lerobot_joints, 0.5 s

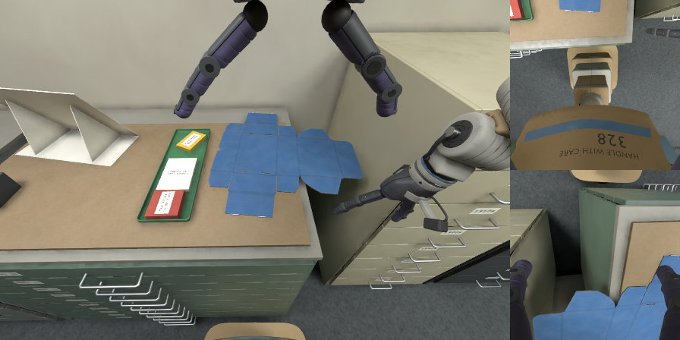R joints 117 53 -112 127 -67 9 76, 345 -262 147, 12 21 -97, 0 98 21, 126, tips 0 -74 146, 0 74 147. L joints 166 -17 -129 71 -13 88 -50, 282 -33 432, 0 0 -100, 0 -100 0, 126, tips 0 102 126, 0 -102 129. Torso joints 598. Base. Head 0 46. Camera 96 -3 549, 70 0 -72, 0 -100 0
{"right_j1.pos": 117.0, "right_j2.pos": 52.6, "right_j3.pos": -112.0, "right_j4.pos": 127.2, "right_j5.pos": -66.5, "right_j6.pos": 8.9, "right_j7.pos": 75.8, "right_grip.pos": 100, "right_thumb_x.pos": 0.0, "right_thumb_y.pos": -74.4, "right_thumb_z.pos": 146.1, "right_index_x.pos": 0.0, "right_index_y.pos": 73.7, "right_index_z.pos": 146.7, "left_j1.pos": 166.3, "left_j2.pos": -17.0, "left_j3.pos": -129.0, "left_j4.pos": 70.5, "left_j5.pos": -12.8, "left_j6.pos": 87.5, "left_j7.pos": -49.9, "left_grip.pos": 100, "left_thumb_x.pos": 0.0, "left_thumb_y.pos": 101.8, "left_thumb_z.pos": 126.4, "left_index_x.pos": 0.0, "left_index_y.pos": -102.4, "left_index_z.pos": 128.7, "t1.pos": 598.4, "forward.pos": 0.0, "left.pos": 0.0, "turn_left.pos": 0.0, "pan.pos": 0.0, "tilt.pos": 45.8}

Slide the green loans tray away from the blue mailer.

{"right_j1.pos": 117.1, "right_j2.pos": 52.6, "right_j3.pos": -112.0, "right_j4.pos": 127.1, "right_j5.pos": -66.6, "right_j6.pos": 9.0, "right_j7.pos": 75.7, "right_grip.pos": 95, "right_thumb_x.pos": 0.0, "right_thumb_y.pos": -69.2, "right_thumb_z.pos": 146.2, "right_index_x.pos": 0.0, "right_index_y.pos": 68.4, "right_index_z.pos": 146.8, "left_j1.pos": 159.7, "left_j2.pos": -3.9, "left_j3.pos": -119.5, "left_j4.pos": 96.9, "left_j5.pos": -43.9, "left_j6.pos": 57.9, "left_j7.pos": -26.4, "left_grip.pos": 100, "left_thumb_x.pos": 0.0, "left_thumb_y.pos": 99.4, "left_thumb_z.pos": 127.9, "left_index_x.pos": 0.0, "left_index_y.pos": -99.8, "left_index_z.pos": 129.6, "t1.pos": 597.9, "forward.pos": 0.0, "left.pos": -0.1, "turn_left.pos": 0.0, "pan.pos": -0.2, "tilt.pos": 45.7}
